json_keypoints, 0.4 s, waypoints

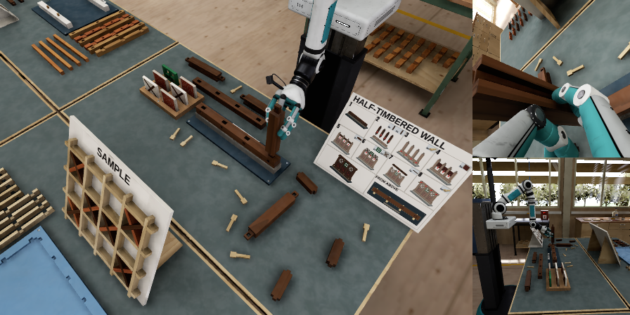R 579 177 221, 87 12 -48, -50 15 -86, 54, tips 0 28 100, 13 -2 146, 21 24 154, -26 36 156, -31 -6 156. Base. Camera 1174 564 1007, -43 -41 -81, -68 73 -1
{"arm": {"points": [475.4, 162.8, 278.8, 597.7, 171.7, 252.3, 561.2, 182.4, 189.3], "thumb": [0.0, 28.4, 100.3], "index": [12.8, -2.2, 145.9], "middle": [20.7, 23.6, 153.6], "ring": [-25.7, 36.5, 155.8], "little": [-31.4, -6.4, 155.9]}, "base": [0.0, 0.0, 0.000]}

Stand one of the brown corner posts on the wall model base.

{"arm": {"points": [475.7, 163.1, 269.4, 594.1, 172.9, 235.7, 564.9, 181.1, 185.9], "thumb": [0.0, 28.1, 100.0], "index": [-0.1, 1.6, 138.2], "middle": [11.7, 19.8, 151.4], "ring": [-16.2, 29.9, 154.4], "little": [-14.6, -2.5, 151.3]}, "base": [0.6, 0.4, 0.000]}
